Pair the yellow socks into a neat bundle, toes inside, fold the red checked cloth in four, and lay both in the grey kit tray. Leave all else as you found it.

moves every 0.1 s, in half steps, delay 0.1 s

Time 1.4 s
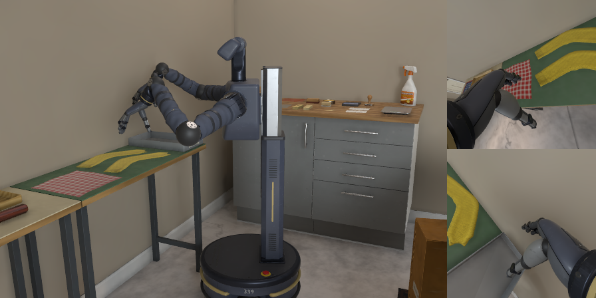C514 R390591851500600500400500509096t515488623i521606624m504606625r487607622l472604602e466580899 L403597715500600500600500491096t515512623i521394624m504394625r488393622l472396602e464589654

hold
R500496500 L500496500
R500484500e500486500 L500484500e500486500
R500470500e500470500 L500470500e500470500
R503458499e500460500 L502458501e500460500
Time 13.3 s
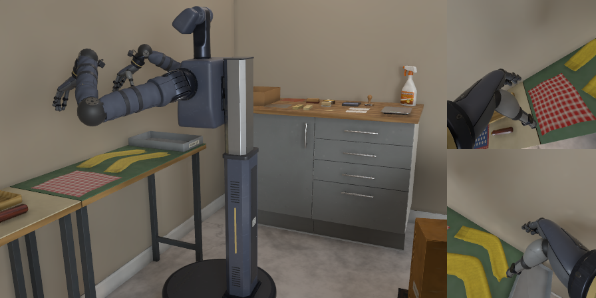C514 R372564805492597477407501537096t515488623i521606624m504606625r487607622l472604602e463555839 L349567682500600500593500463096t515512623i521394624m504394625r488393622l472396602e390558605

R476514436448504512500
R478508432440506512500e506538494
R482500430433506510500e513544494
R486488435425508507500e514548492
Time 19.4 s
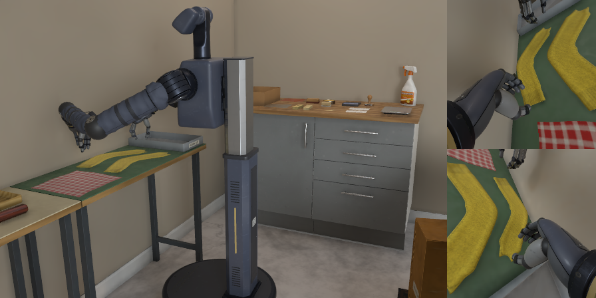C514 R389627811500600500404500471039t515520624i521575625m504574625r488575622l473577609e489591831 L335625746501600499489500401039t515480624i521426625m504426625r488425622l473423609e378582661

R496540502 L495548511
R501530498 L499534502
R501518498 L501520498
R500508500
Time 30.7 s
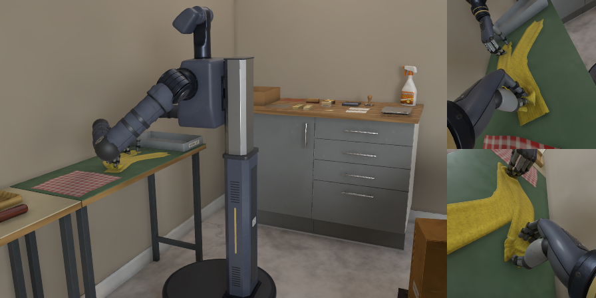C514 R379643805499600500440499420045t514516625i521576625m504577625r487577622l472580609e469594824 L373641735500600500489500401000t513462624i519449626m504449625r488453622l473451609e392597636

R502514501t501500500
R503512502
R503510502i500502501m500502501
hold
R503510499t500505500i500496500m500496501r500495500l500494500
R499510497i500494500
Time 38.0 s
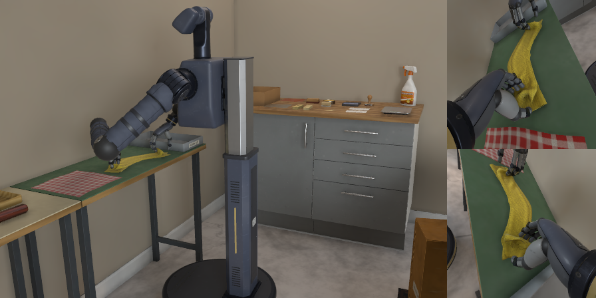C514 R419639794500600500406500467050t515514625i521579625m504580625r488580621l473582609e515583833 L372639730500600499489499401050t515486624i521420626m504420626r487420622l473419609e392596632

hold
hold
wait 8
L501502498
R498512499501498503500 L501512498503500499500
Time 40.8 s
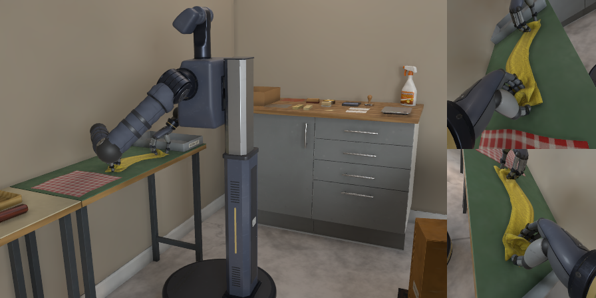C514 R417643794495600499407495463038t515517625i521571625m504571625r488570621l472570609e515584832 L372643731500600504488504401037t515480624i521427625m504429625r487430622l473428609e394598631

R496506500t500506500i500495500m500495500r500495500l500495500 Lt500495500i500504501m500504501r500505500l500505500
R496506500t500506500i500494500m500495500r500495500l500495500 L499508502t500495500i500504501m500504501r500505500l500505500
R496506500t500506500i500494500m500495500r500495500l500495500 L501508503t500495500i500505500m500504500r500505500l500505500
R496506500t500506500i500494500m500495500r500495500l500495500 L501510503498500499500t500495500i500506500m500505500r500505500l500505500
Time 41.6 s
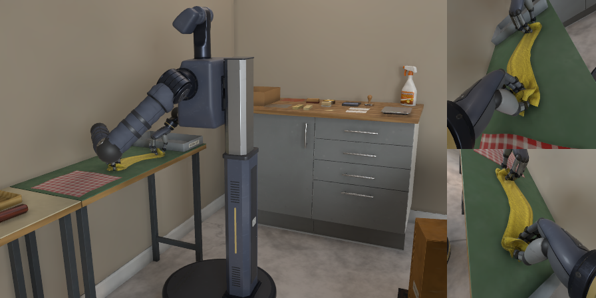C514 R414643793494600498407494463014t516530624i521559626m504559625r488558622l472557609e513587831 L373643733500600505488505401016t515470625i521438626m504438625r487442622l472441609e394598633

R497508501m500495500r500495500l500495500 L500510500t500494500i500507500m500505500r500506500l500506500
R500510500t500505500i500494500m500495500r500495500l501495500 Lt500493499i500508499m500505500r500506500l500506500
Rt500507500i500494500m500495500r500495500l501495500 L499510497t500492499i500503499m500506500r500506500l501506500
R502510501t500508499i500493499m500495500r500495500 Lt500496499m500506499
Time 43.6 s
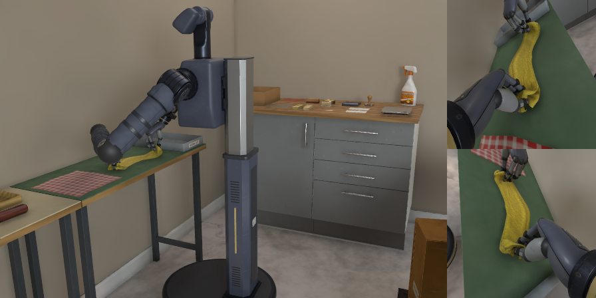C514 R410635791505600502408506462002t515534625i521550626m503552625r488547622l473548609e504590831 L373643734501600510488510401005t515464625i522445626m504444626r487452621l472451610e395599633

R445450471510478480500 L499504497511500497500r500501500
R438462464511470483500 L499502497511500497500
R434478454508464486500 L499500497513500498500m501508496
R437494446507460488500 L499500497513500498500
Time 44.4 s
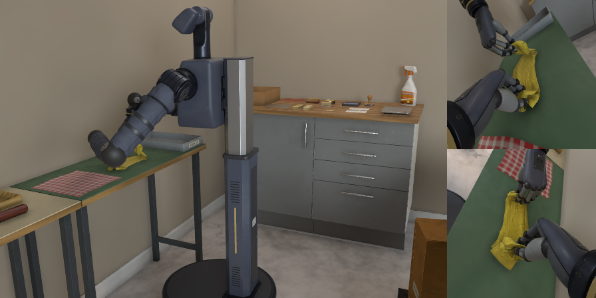C514 R385629771521595524438531428002t515534626i521550626m503552625r488547622l473548609e457593818 L372642734503597525489525404004t515464625i522444626m504444626r487453622l472451610e399600628

R472542459504484498500 L500500500503500499500
R480540471503490499500
R489534484
R494524491
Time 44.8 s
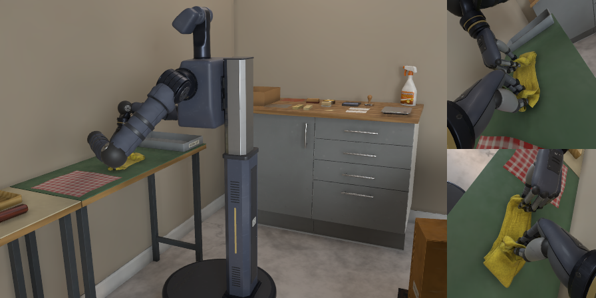C514 R379638763520594529447535423002t515534626i521550626m503551625r488547622l473548609e447595809 L373642734503596527489527404004t515464625i522444626m504444626r487453622l472451610e400601627

hold
R501502498
hold
hold
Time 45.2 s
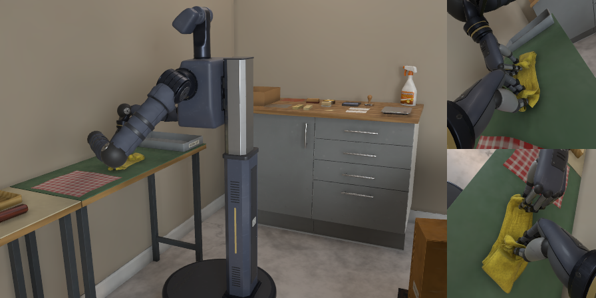C514 R378640763520594528447535423002t515534626i521550626m503551625r488547622l473548609e447596808 L373642734503596526489527404004t515464625i522444626m504444626r487453622l472451610e400601627

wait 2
Rt502521492i499491496m501498498r499503500l499503501
R500498500499500502500t500506497i500505500m501509500r500508500l497512502
R500496500496500502500t500490499i501519500m500520501r498527502l498522501
R501496503496500502500t500484500i501521500m500516500r500520500l500521500
R501496503496500502500t500482500i500519499m500514500r501511499l502515498
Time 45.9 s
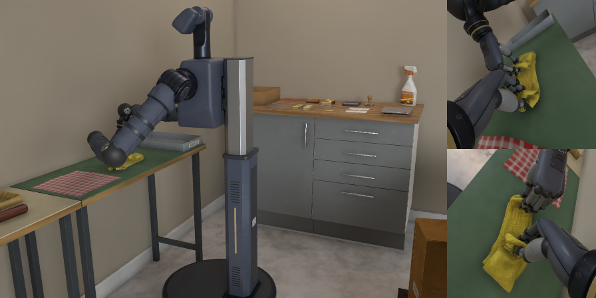C514 R378639763519594527446533422009t515535624i521558626m504561625r487558623l470561611e448596808 L372642734503596527489527404004t515464625i522444626m504444626r487453622l472451610e400601627

R502494501496500502500t500491500i500508499r501506498
R500494500496500502500t500497500m500504500l501504499
R500494500495500504500r500504500
R500492500495500504500t500501500
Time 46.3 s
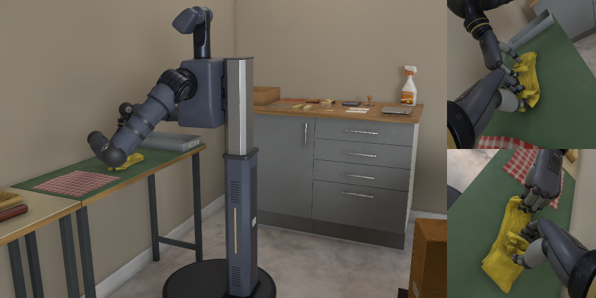C514 R378638763517595525446530422041t515519624i521575625m504575625r487573621l472576609e449596809 L373642734503596527489527404004t515464625i522444626m504444626r487453622l472451610e400601627

R502488501493500503500
R500478500491500506500
R500466500489502507500
R507458511488506509500
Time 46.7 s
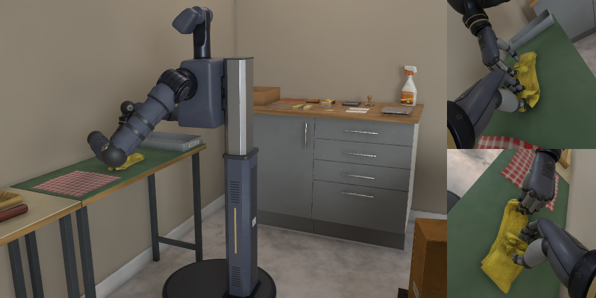C514 R378635763513597520445524420040t515519624i521575625m504575625r487575622l472577609e451596811 L372642734503596527489527404004t515464625i522444626m504444626r487453622l472451610e400601627

R514456530488514509500t500495500i500504500m500504500r500505500l500505500
R527462555489526507500t500491500i500509500m500509500r500509500l500509500
R536470574491534506500
R544476589495540504500
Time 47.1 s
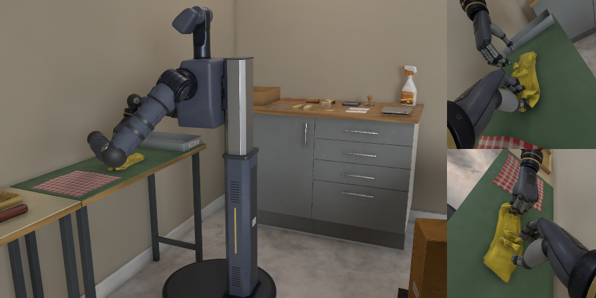C514 R381626769509599510435513425049t515515624i521579625m504579625r487579622l472582609e459596818 L372642734503596527489527404004t515464625i522444626m504444626r487453622l472451610e400601627

R548480593498542503500m500501500
R549480596498542503500
R547480595497544505500
R549480596497544505500
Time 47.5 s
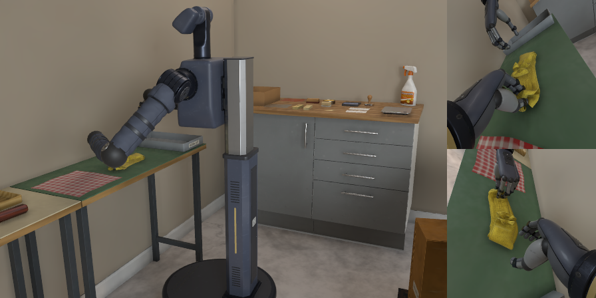C514 R392621789507600504414508449058t515511624i521583625m504583625r487584622l472585609e479593828 L373642734503596527489527404004t515464625i522444626m504444626r487453622l472451610e400601627

R549480596498542503500
R549478596500542504500
R548478593500544504500
R545480587500540504500
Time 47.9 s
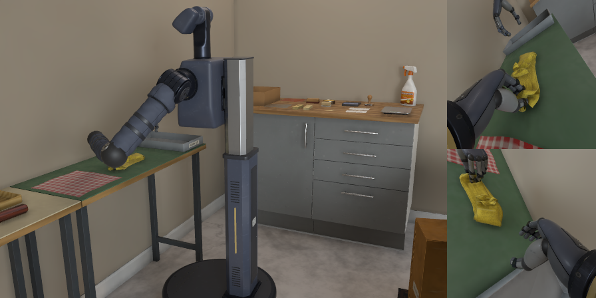C514 R402617810503600500402503480058t515510624i521583625m504583625r487584622l472585609e499584835 L373642734503596527489527404004t515464625i522444626m504444626r487453622l472451610e400601627

R540484576500534504500
R529488556501526503500
R517492534502516501500
R507496516500508500500
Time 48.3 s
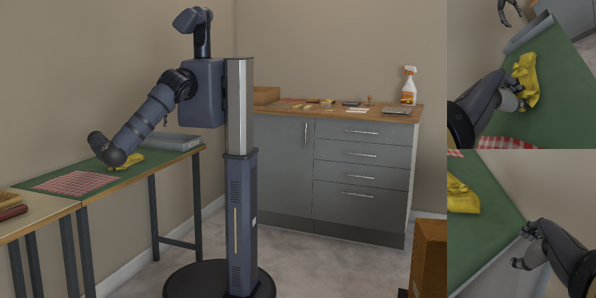C514 R411613826500600499400500506058t515510624i521583625m504583625r487584622l472585609e514571839 L373642734503596527489527404004t515464625i522444626m504444626r487453622l472451610e400601627

R501500506
hold
hold
L501492506494500501500
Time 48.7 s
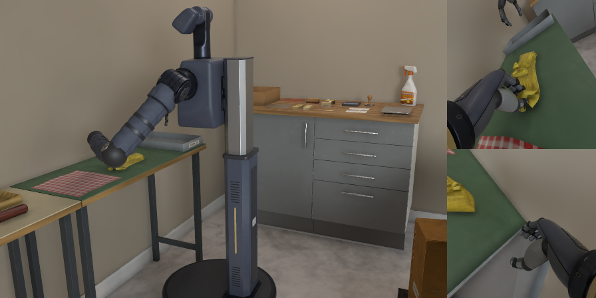C514 R412612828500600499400500510058t515510624i521583625m504583625r487584622l472585609e515569839 L373642734503596526489527404004t515464625i522444626m504444626r487453622l472451610e400601627

R501500498 L503482511485500502500
L503468521475500503500
L503456533465500504500
L503448540457502504500
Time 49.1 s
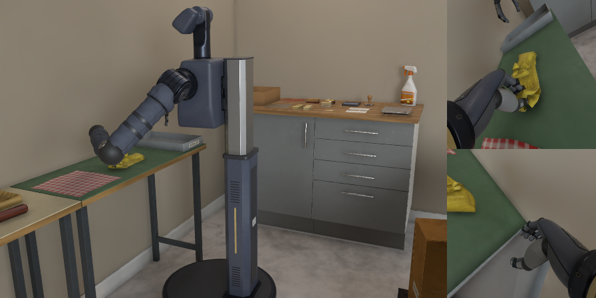C514 R412612828500600499400500510058t515510624i521583625m504583625r487584622l472585609e515569839 L373639736502599516489516402004t515464625i522445626m504444626r487453621l472451610e395599631

L504446547456506506500
L506450558461512506500
L508456566468518506500
L515468575475526506500
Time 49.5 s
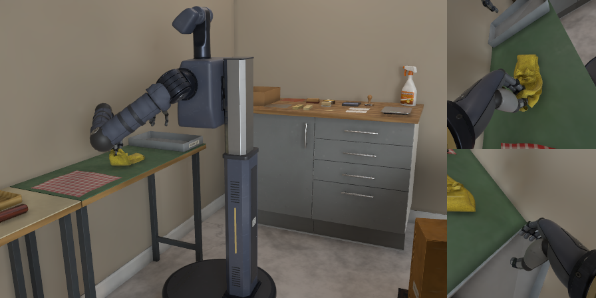C514 R412613828500600499400500510058t515510624i521583625m504583625r487584622l472585609e515569839 L374627745497599485484485402004t515464625i522445626m504445626r487453621l472451610e383591653

L521482579481530504500
L530500577482530506500
L536514574484530507500
L542526569487528506500
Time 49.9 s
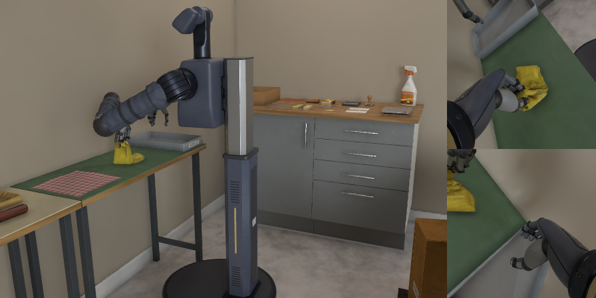C514 R412613828500600499400500510058t515510624i521583625m504583625r487584622l472585609e515569839 L378623761489595470466468412003t515463625i522445626m504445626r487453621l472451610e381583678

L544536562490524505500e524482579
L536540548494516506500e515474559
L526540535497510505500e510476541
L515536521499506502500e507486526
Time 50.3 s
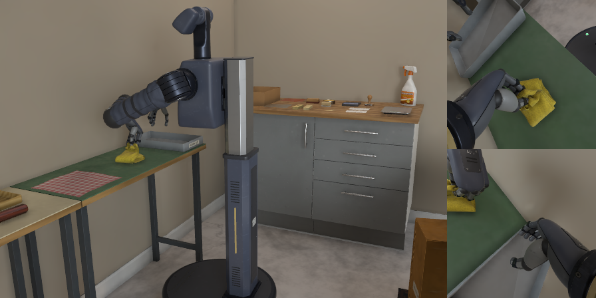C514 R412613828500600499400500510058t515510624i521583625m504583625r487584622l472585609e515569839 L387630774478591464453458423003t516463625i522445626m504445626r487453621l472451610e386578696

L510528511e506496513
L504516505e502496504
Le497494501
hold
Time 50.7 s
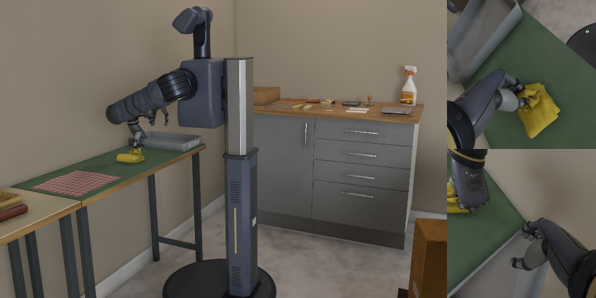C514 R412612828500600499400500510058t515510624i521583625m504583625r487584622l472585609e515569839 L389637778477590464451457424003t516463625i522445626m504445626r487453621l472451610e387575700

L500500500
hold
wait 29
R500500500 Lt501484494i498508497m500502498r500495501l498495501
Lt499503499i499491500m500488500r499481502l496483502
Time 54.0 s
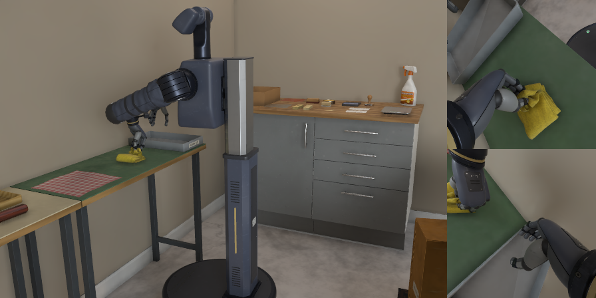C514 R412613828500600499400500510058t515510624i521583625m504583625r487584622l472585609e515569839 L389637778477590464451457424003t516463625i522445626m504445626r487453621l472451610e387575700

Lt499522500i499478500m500477500r498472502l499470501
Lt499528500i499475499m500475500r500474500l502471499
Lt500523500i500480499r502486498
Lt500510499i500491499r502490498l502492498
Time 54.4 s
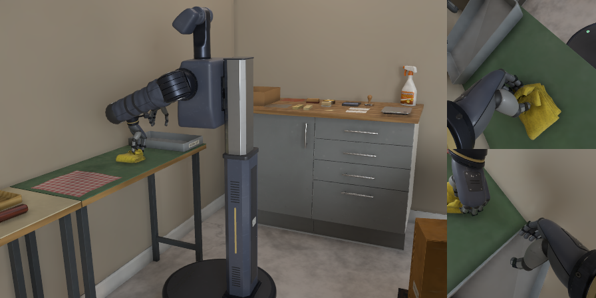C514 R412613828500600499400500510058t515510624i521583625m504583625r487584622l472585609e515569839 L389637778477590464451457424040t515480625i521426626m504424626r486426624l470422611e387575700

hold
hold
hold
hold
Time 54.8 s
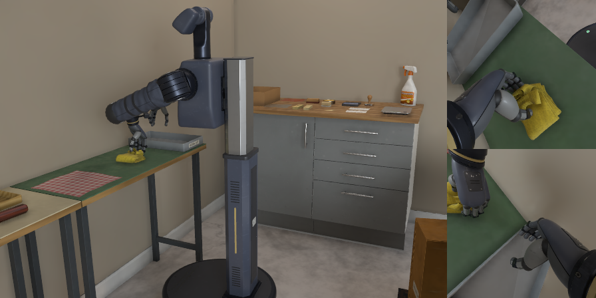C514 R412613828500600499400500510058t515510624i521583625m504583625r487584622l472585609e515569839 L389637778477590464451457424058t515490624i521417625m504417625r488416622l472415609e387575700

R502500501 L502498501
R501500503
R502500504 L502496501
L502496501
R502500501 L501496503
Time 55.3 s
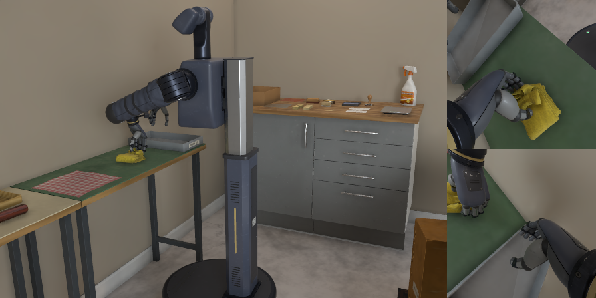C514 R412613829500600499400500510058t515510624i521583625m504583625r487584622l472585609e515568839 L389636778477590464451457424058t515490624i521417625m504417625r488416622l472415609e387575700

R501498503 L502496504
R502498504
R502500504 L502498501
L502496501
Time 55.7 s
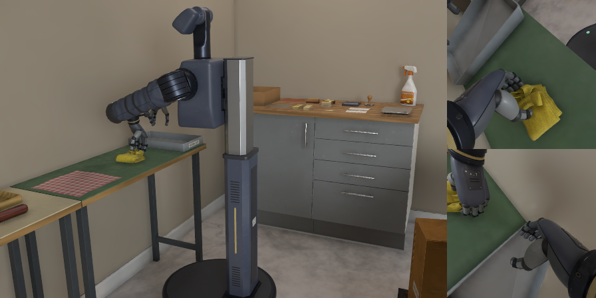C514 R412613829500600499400500510058t515510624i521583625m504583625r487584622l472585609e516567839 L390636779477590464451457424058t515490624i521417625m504417625r488416622l472415609e388575701

R501500503 L502496504
R503500507 L503494507503500499500
R506500509 L505492508505500496500e496490500
R507500511 L509484512512500491500e488484493
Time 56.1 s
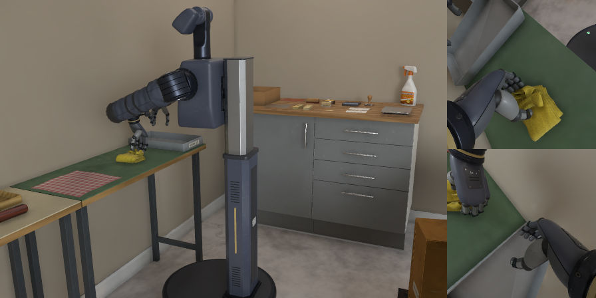C514 R413613830500600499400500510058t515510624i521583625m504583625r487584622l472585609e517567839 L390635780477591465451458424058t515490624i521417625m504417625r488416622l472415609e388575701

R508498517 L513474517519500488500e486490484
R508498517 L513460517524500484500e488508474
R505500510 L509448512528498482500
R496502491 L495444492527492484500
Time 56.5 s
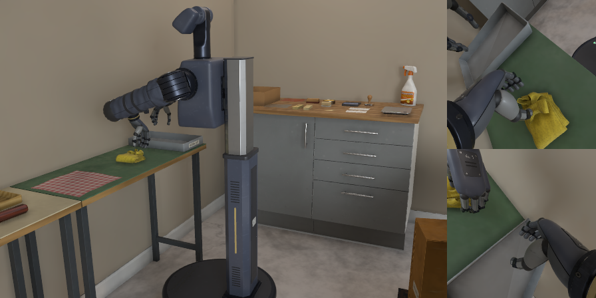C514 R415613834500600499400500510058t515510624i521583625m504583625r487584622l472585609e519562840 L393628784487597480447476418058t515490624i521417625m504417625r488416622l472415609e384574696

R485502467500502500500 L482448465522486488500
R473504438500506500500 L466462434515476491500
R459504415500508500500 L452478407508466495500
R451504401502506501500 L443490391501460498500
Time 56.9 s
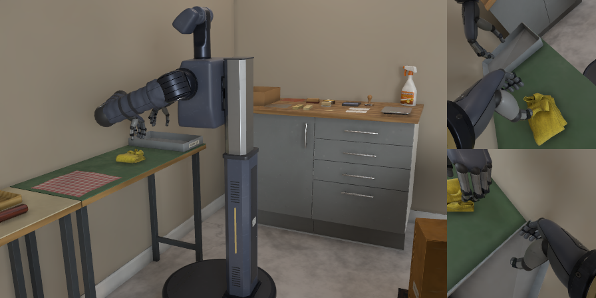C514 R412613827500600499401500512058t515510624i521583625m504583625r487584622l472585609e515570839 L390618778496600493455492411058t515490624i521417625m504417625r488416621l472415609e379576682

R448506395502506501500 L440496385500458500500
R449506393500508500500 L441498383500456500500
R450506391500508500500 L441496383498456499500e505490378
R450506391500508500500 L440496385498458499500e513484381
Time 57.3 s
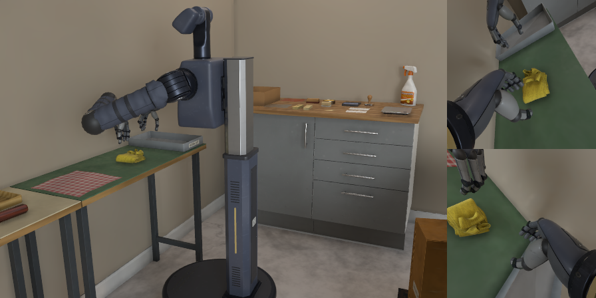C514 R400615805499600499402500517058t515510624i521583625m504583625r487584622l472585609e496590832 L377617753499600494486493401058t515490624i521417625m504417625r488416621l472415609e376577654

R449508393500508500500 L440500385500458500500e522484389
R449510393500508500500 L440504385500458500500
R448512390500506500500 L441508386500458500500
R446516386500506500500 L444512390502456501500
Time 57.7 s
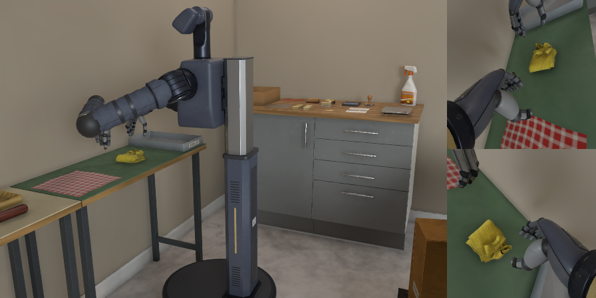C514 R389616781500600499403500524058t515510624i521583625m504583625r487584622l472585609e473602819 L363617727501600494519494402058t515490624i521417625m504417625r488416621l472415609e380574629

R445518383500508500500 L444516392502456501500
R445518383500508500500 L444520392503456502500
R444520382500508500500 L444520392503456502500
R444520382499508502500e433498404 L444520392503456502500
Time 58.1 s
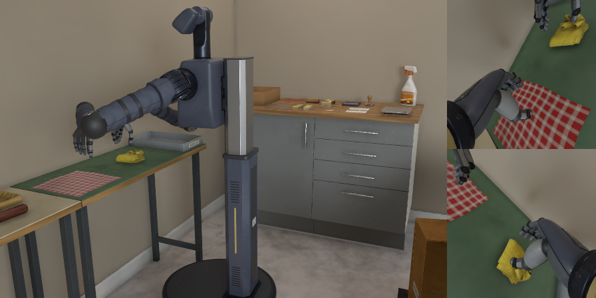C514 R376620756500600500404500529058t515510624i521583625m504583625r487584622l472585609e453607799 L350620703502600497550496414058t515490624i521417625m504417625r488416621l472415609e390570609

R445520383499508502500e439490405 L444520392503456502500
R448522390499506502500e440474418 L450522398501460503500
R453526398500506500500e439456439 L454524410501466503500
R459532418e446452457 L463532430501476503500
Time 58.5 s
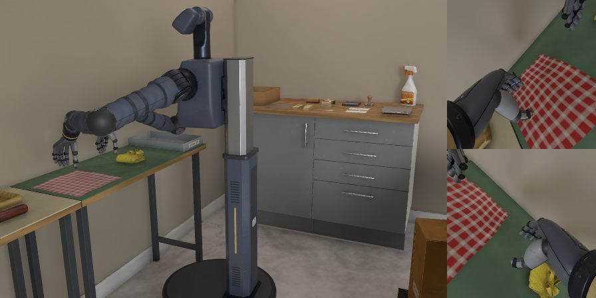C514 R364625730500600500406500535058t515510624i521583625m504583625r487584622l472585609e439604779 L338625680501600500575499434058t515490624i521417625m504417625r488416621l472415609e399565598

R468538438499502502500e459460467 L473540448499486502500
R476540455e472470478 L482540465499494502500
R483536466e478476482 L489536476500498500500
R489526479e486482489 L494526487
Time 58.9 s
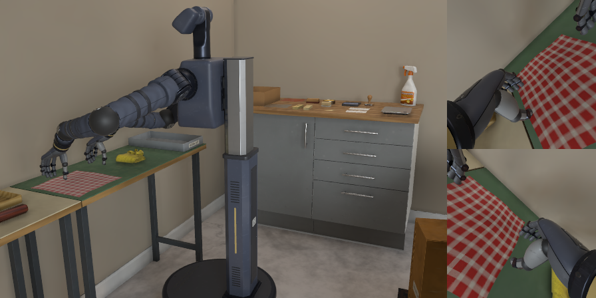C514 R356633715500600500407500537058t515510624i521583625m504583625r487584622l472585609e429595770 L332633668500600500583500444058t515490624i521417625m504417625r488416621l472415609e402564595

R495514490e492488495 L497514493
R499506497e496494500
L502500501
L502500501
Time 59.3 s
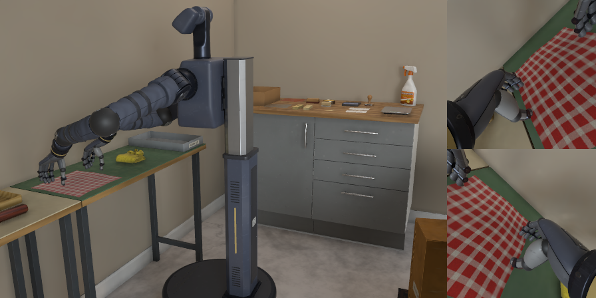C514 R355637712500600500407500537058t515510624i521583625m504583625r487584622l472585609e426592769 L330637665500600500583500445058t515490624i521417625m504417625r488416621l472415609e403565595

hold
R500500500
R500512500 L502512501
R499528502 L503528502500498500500
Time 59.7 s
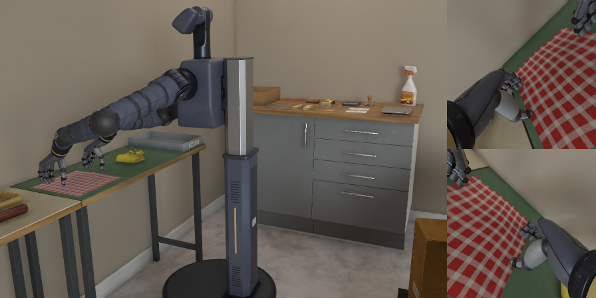C514 R355637712499600500407500537058t515510624i521583625m504583625r487584622l472585609e426592769 L331637666500600500583500445058t515490624i521417625m504417625r488416621l472415609e403565595

R499534502 L504536500
R499532502501498498500 L503534499500498500500
R500526500 L502520501
R500520500 L502510501
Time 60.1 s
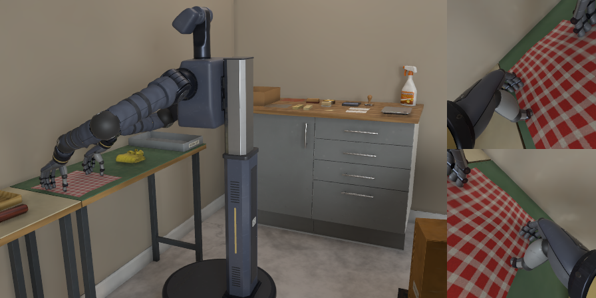C514 R354644712500600500407500536058t515510624i521583625m504583625r487584622l472585609e428594768 L331643666500600500584500446058t515490624i521417625m504418625r488416621l472415609e402568596

L502512501t500499500
R501516503
R501514503
R501512503 L501514498
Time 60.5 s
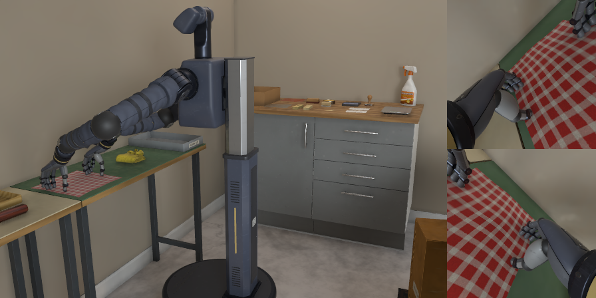C514 R354644712500600500407500535058t515510624i521584625m504583625r487584622l472585609e428594767 L331643666499600500584501446058t514490624i521417625m504417625r488416621l472415609e402569597

Lm500499501
R501510503t500502501i500498501m500499501r500498500l500498500 L501512498t501497501i500502501m500501501r500502500l500501500
Rt500506500i500494500m500495500r500495500l500495500 Lt501494500i500505500m500505500r500505500l500505500
Rt500505500i500495500l500495500
Ri500495500m500495500r500495500l500495500 Li500505500m500505500r500505500l500504500
Rt500505500i500495500m500495500r500495500l500495500 Lt500495500i500505500m500504500r500505500l500504500
